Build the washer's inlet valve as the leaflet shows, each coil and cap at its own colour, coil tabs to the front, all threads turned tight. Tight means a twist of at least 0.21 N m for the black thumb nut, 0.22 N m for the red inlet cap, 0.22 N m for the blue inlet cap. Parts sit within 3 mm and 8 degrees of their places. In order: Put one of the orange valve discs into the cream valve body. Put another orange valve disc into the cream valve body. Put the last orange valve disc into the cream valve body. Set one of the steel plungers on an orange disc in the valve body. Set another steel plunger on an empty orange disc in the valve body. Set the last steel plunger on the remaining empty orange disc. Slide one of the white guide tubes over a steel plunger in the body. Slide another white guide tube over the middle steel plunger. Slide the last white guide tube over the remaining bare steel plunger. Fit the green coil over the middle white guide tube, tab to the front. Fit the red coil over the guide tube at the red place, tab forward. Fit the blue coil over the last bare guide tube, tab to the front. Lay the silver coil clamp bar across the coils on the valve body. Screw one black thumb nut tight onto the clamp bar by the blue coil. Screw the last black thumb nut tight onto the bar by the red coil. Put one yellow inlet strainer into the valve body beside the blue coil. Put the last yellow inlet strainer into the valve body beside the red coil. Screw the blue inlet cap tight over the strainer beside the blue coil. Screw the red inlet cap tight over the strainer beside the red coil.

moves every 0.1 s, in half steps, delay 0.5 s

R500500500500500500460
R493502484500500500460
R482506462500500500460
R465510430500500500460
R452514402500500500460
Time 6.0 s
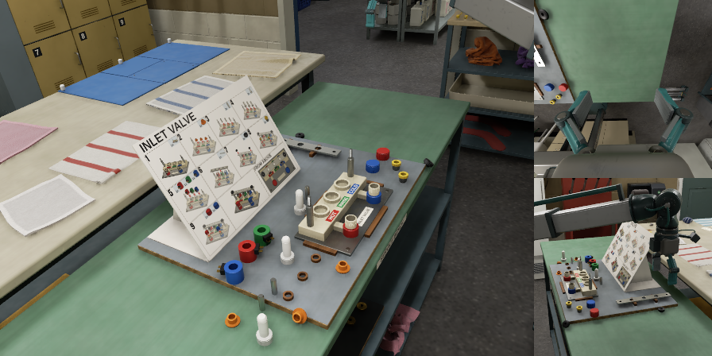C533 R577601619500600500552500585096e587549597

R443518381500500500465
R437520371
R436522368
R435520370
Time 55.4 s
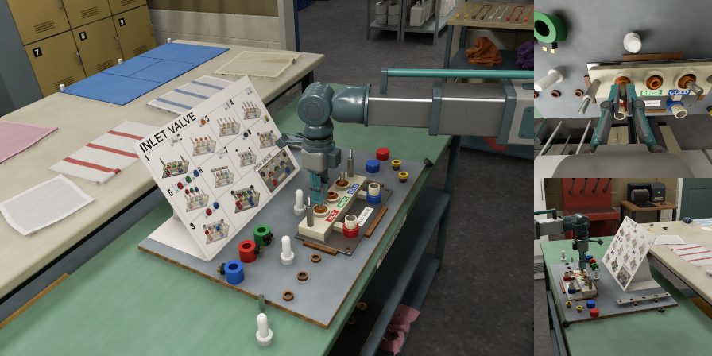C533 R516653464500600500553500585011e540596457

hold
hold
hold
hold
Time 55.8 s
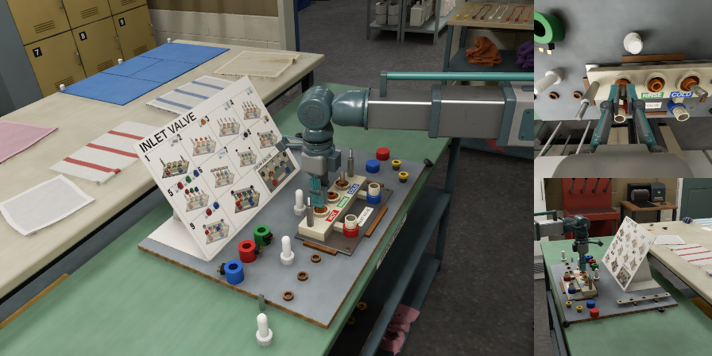C533 R516655464500600500553500585014e540598457

R500478500
R498452499500500500509
R495418493
R491400483
R483402470
R474420456
R460450432
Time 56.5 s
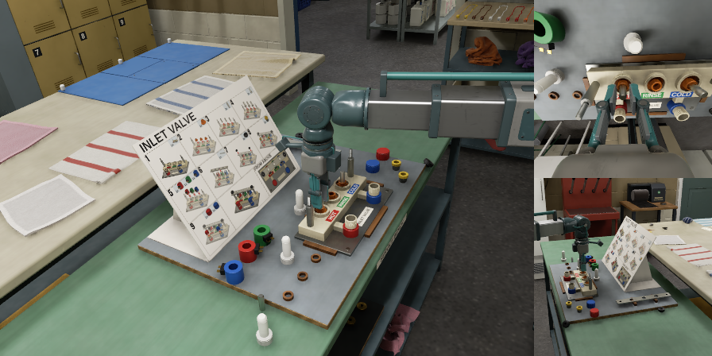C533 R516654464500600500553500585021e540597457

R448476412
R440498394
R435514386
R433528385
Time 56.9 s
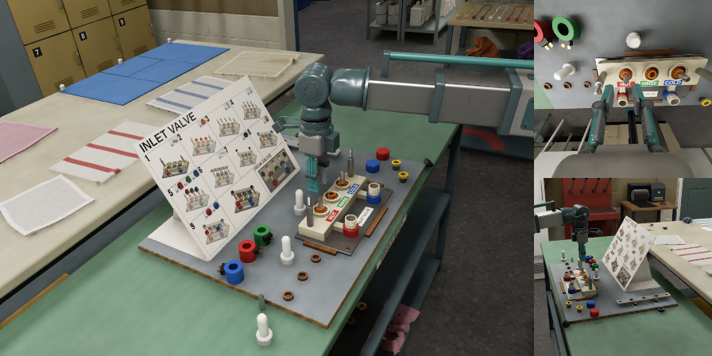C533 R515640462500600500553500585030e539585455

R433536385
R435540386
R437544387
R436544389
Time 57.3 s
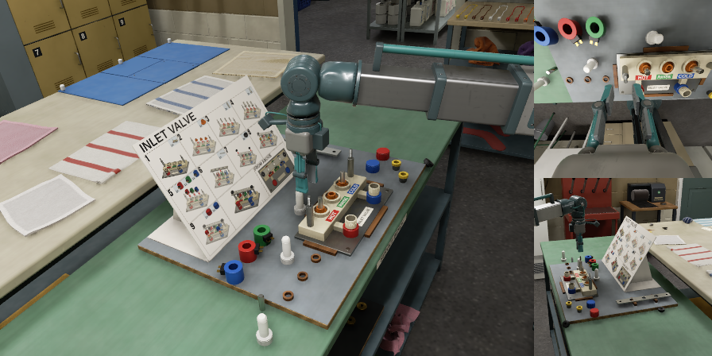C533 R507634449500600500553500585030e532580444

R437544392
R442542399
R452542414
R465550439
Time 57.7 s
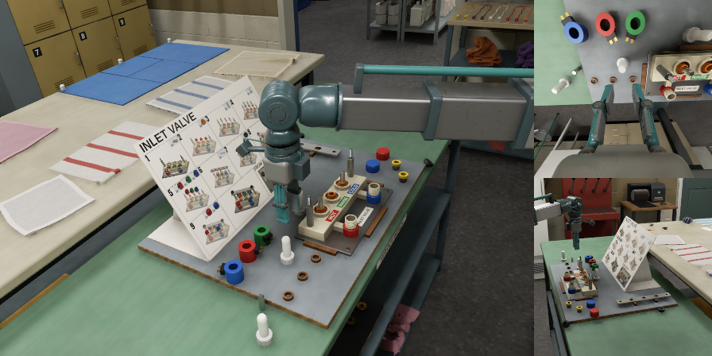C533 R496639430500600501553499585030e521584429

R477558462
R489554483
R496542491
R499526497
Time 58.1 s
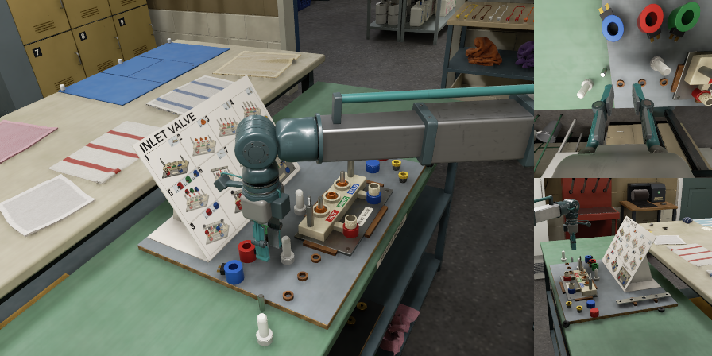C533 R487645415500600501553499585030e511590413

hold
hold
hold
hold
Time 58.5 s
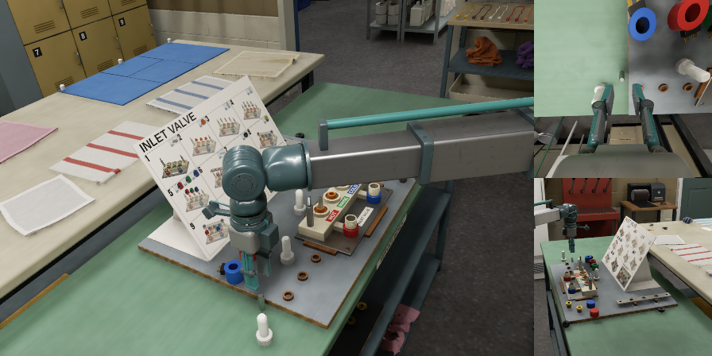C533 R481655405500600500553500585030e506598406

R500524500
R500548500
R500558500
R500548500
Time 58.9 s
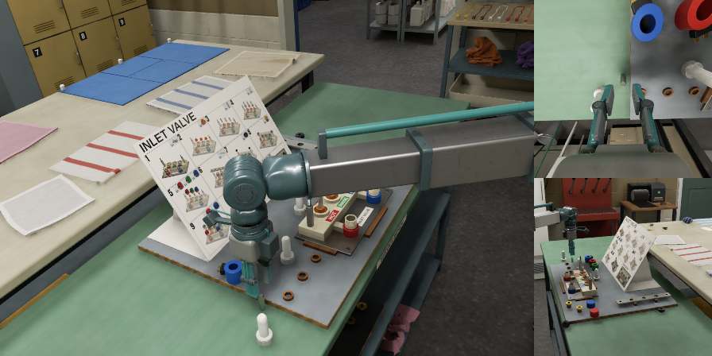C533 R481658404500600500553500585030e506600406

R500530500
R500518500500500500478
R500512500
hold
hold
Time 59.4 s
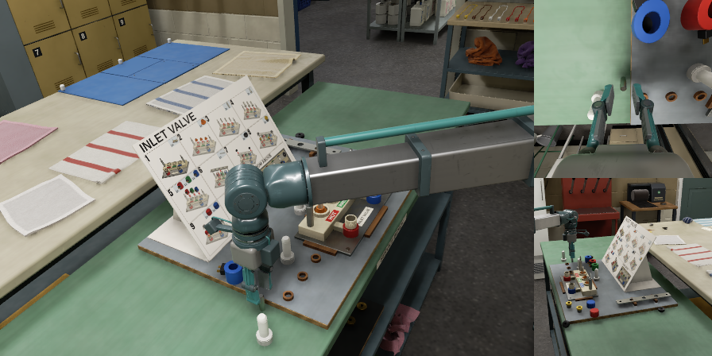C533 R481664404500600500553500585030e506605406

hold
hold
hold
R500500500500500500496
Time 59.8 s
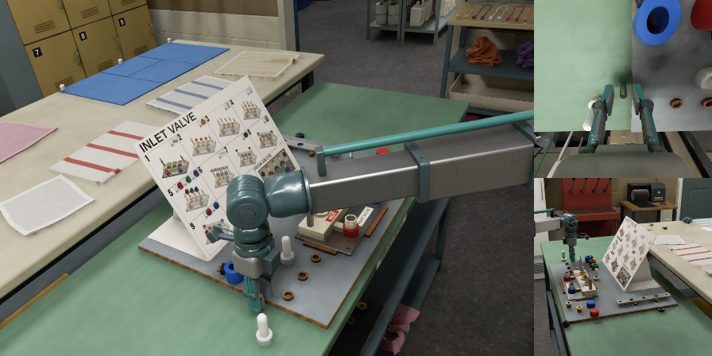C533 R481668404500600500553500585028e506609406

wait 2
R501476503
R503450506
R514426524
R526418544
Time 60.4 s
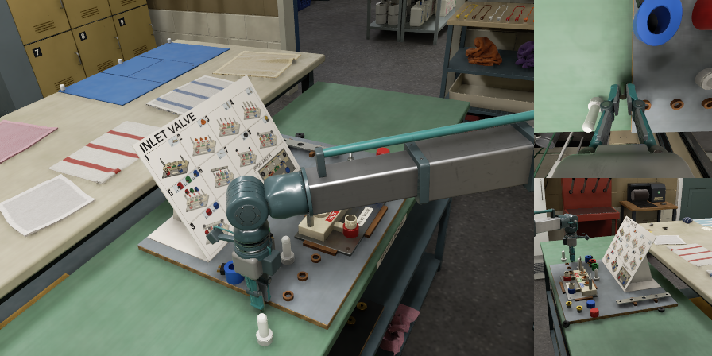C533 R481668404500600500553500585011e506609406

R542418569
R553422589
R562424603
R564426607
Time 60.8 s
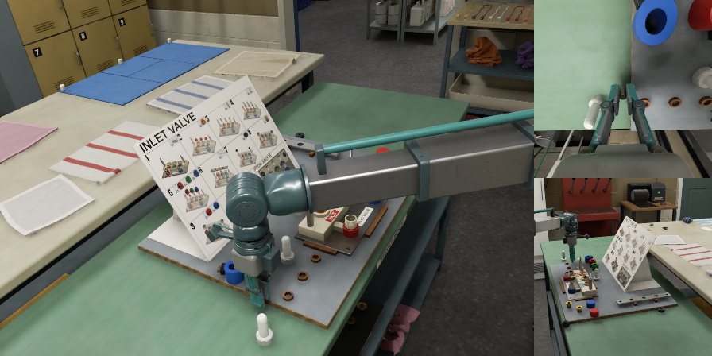C533 R481665405500600500553500585011e506607406

R566426608
R566428608
R565430609
R564432611
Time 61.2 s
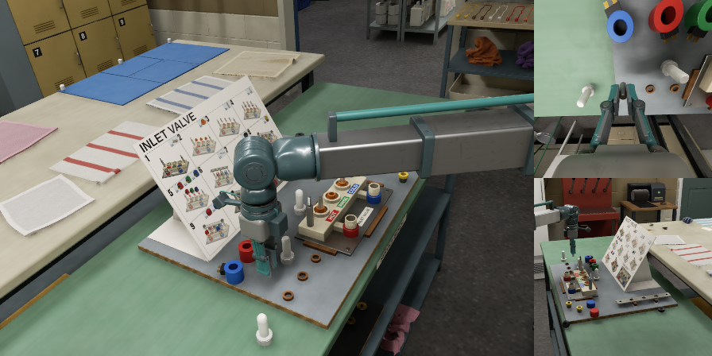C533 R487652414500600500553500585011e512595414

R566444612
R568462613
R569496614
R568526613
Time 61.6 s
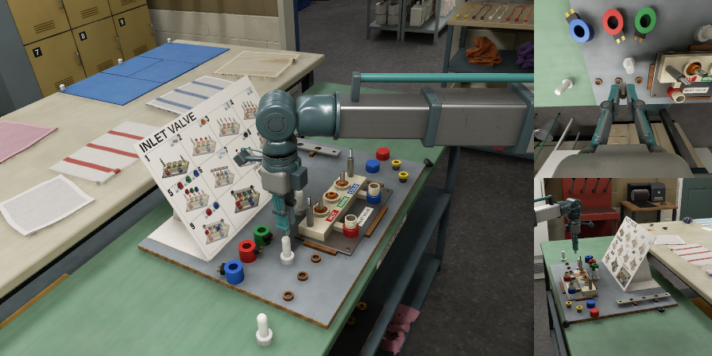C533 R497640431500600500553500585011e522585430

R563546608
R559556599
R550560583
R541562566
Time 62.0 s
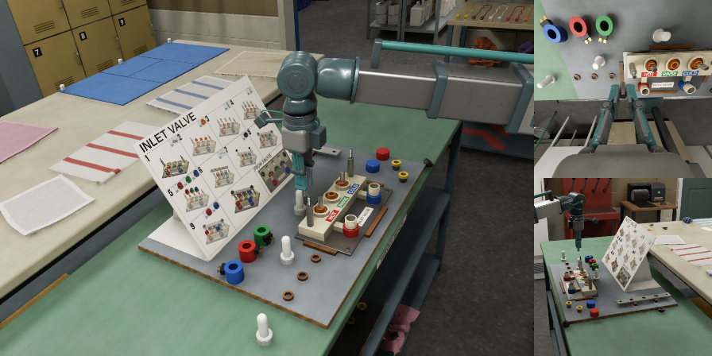C533 R508630450500600500553500585011e533577445

R525562541
R513558521
R503548506
R502536501
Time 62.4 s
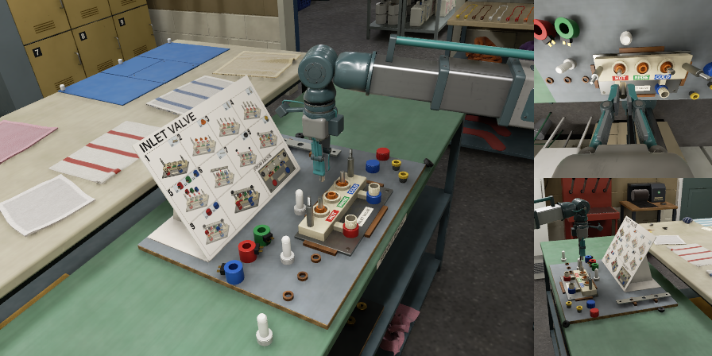C533 R519636467500600500553500585011e543581460

R500520500
R500510500
hold
hold
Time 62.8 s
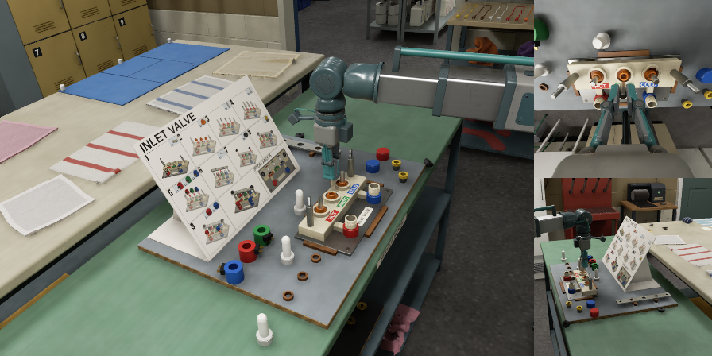C533 R524644476500600500553500585011e547590467

hold
hold
R497504501
R497510501
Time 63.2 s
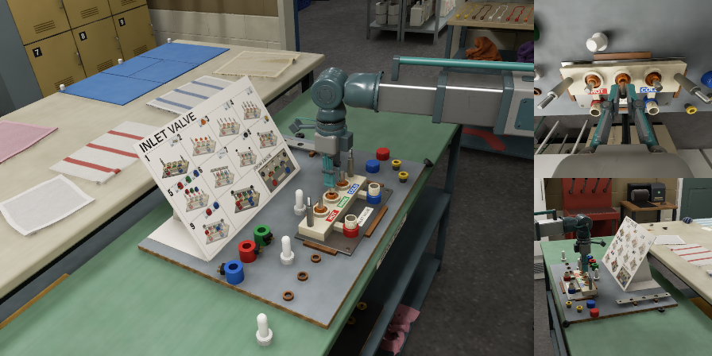C533 R524650476500600500553500585011e548594467

R497516501
hold
R500508500
hold
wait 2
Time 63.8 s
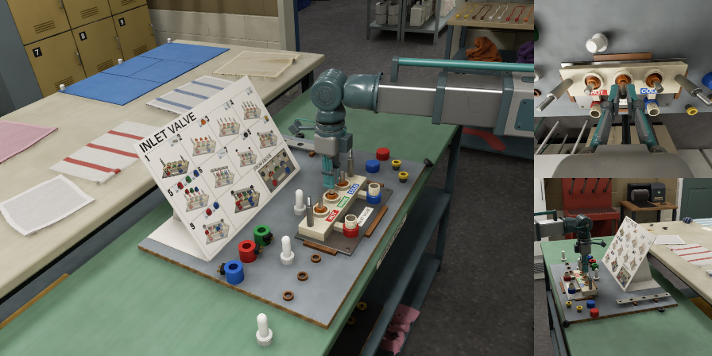C533 R524651476500600500553500585011e547594467

R500508500
R500516500
R500516500
R500510500500500500510
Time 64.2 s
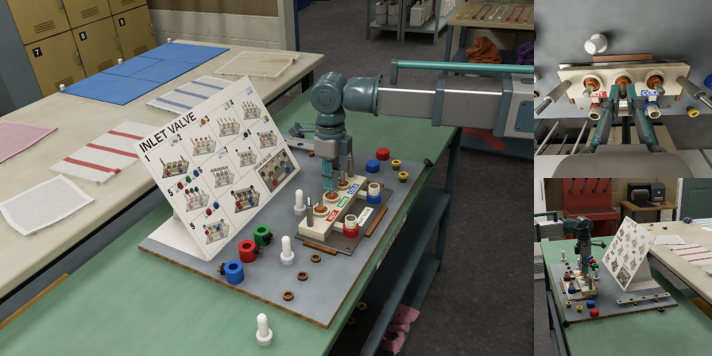C533 R524653476500600500553500585011e547596467

hold
hold
hold
hold
hold
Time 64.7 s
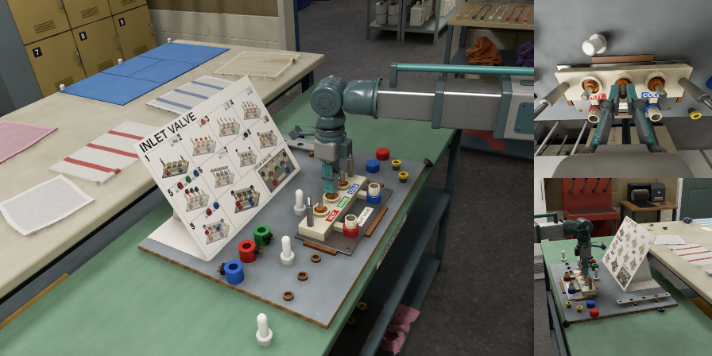C533 R524655476500600500553500585011e547597467

hold
hold
R500478500
R498454499500500500514
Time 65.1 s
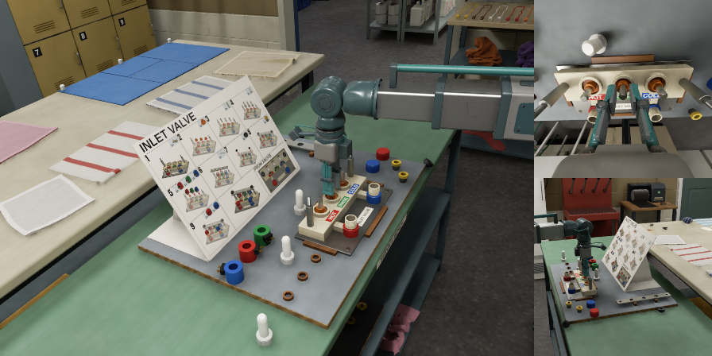C533 R524655476500600500553500585021e547598467

R497432494
R489422483
R474424460
R455432436
R441442417
R433452403
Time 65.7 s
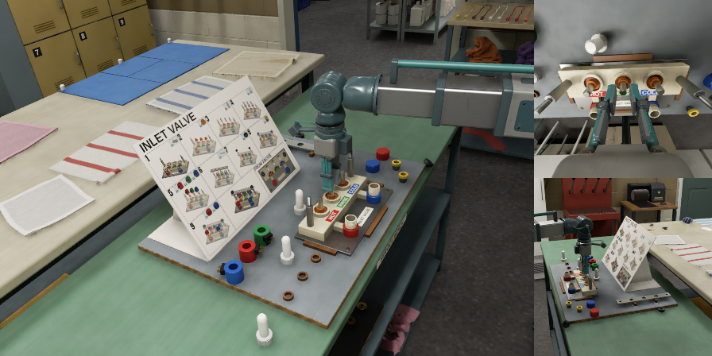C533 R524651476500600500553500585022e547596467

R429468397
R427484393
R425502392
R427516393
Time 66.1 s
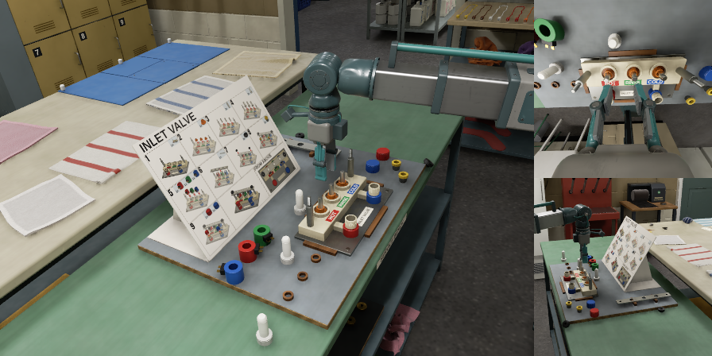C533 R519639470500600500553500585035e544585463

R434532404
R445544419
R462556445
R477562467
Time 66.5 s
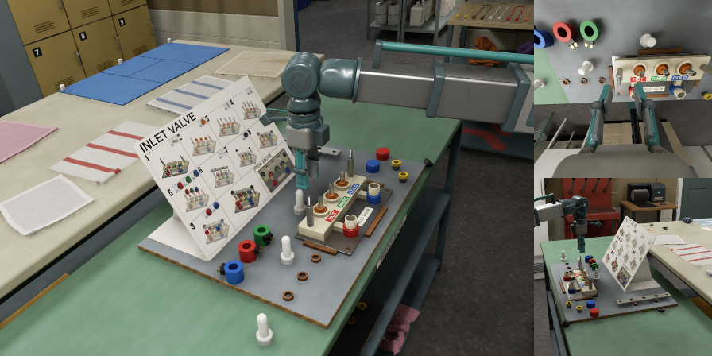C533 R508634453500600501553499585035e533580449

R490554485
R497542494
R499524497
hold
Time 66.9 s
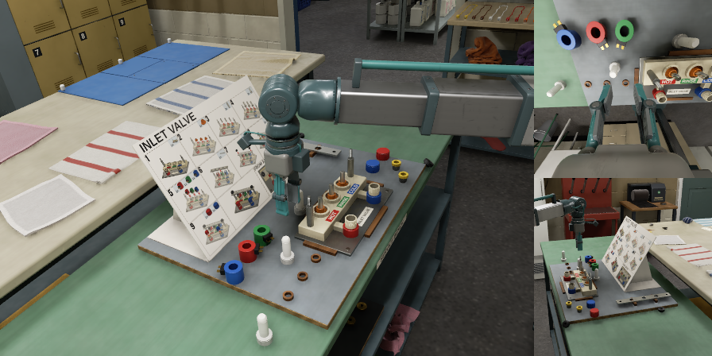C533 R497639438500600501553499585035e523583436

R500504500
hold
hold
R500530500
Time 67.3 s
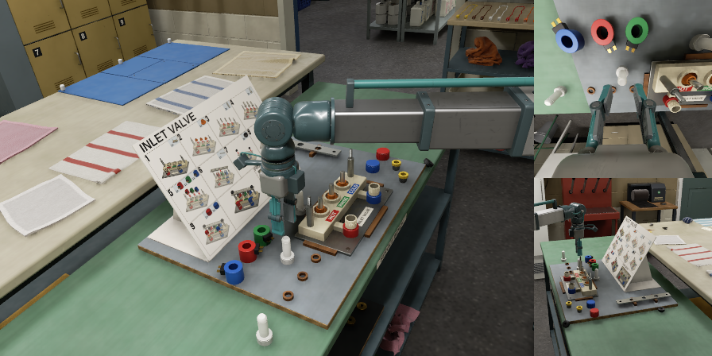C533 R495647435500600500553500585035e520591432

R499556497
R499568497
R499556497
R501536498
R500520500500500500476
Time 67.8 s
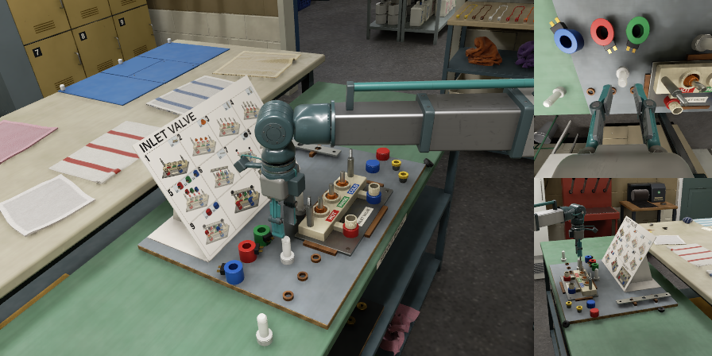C533 R495648435500600500553500585035e520592432

R500512500
hold
R500504500
hold
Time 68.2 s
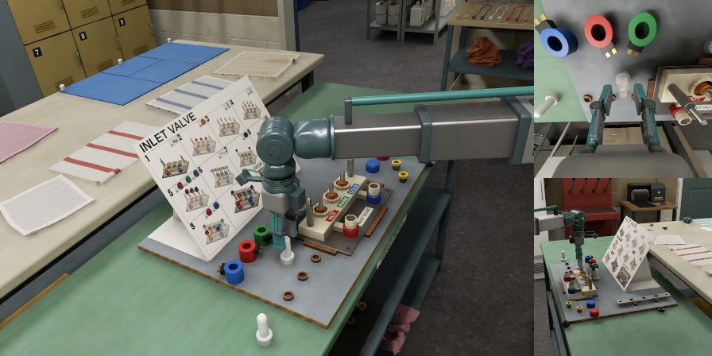C533 R495657434500600500553500585035e520600432

hold
R500502500500500500492
hold
hold
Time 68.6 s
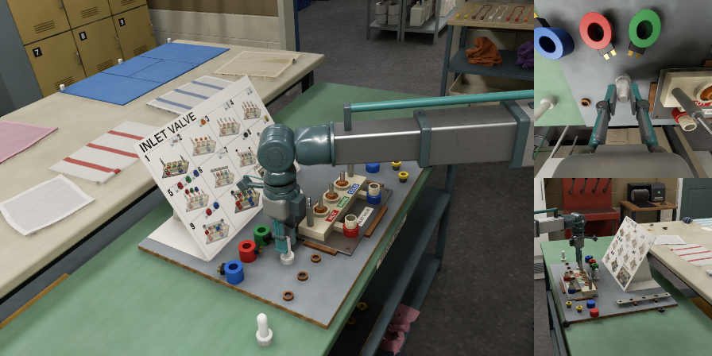C533 R495660434500600500553500585017e520602432

R502478501
R504450505
R511416517
R522394531
R532384545
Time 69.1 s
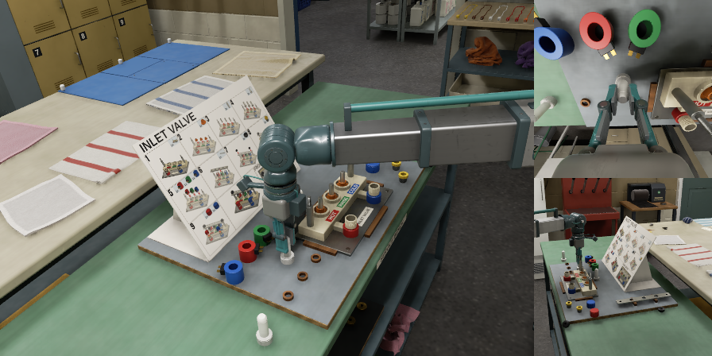C533 R495660434500600500553500585017e520602432

R539382554
R539388554
R539400554
R542424560
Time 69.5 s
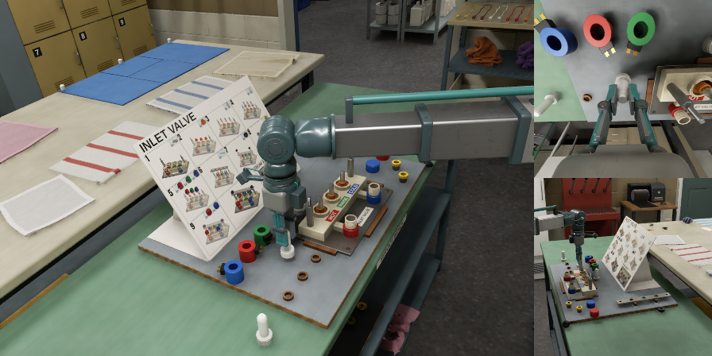C533 R495654435500600500553500585017e520597433

R549450568
R556482577
R558510580
R551536569
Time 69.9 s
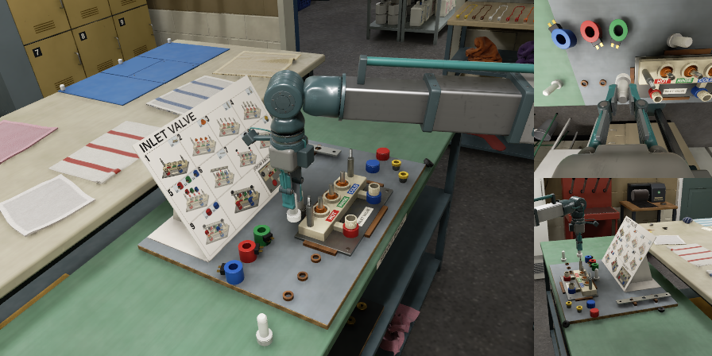C533 R501635443500600500553500585017e526581439

R539556554
R522562531
R510560515
R503546506
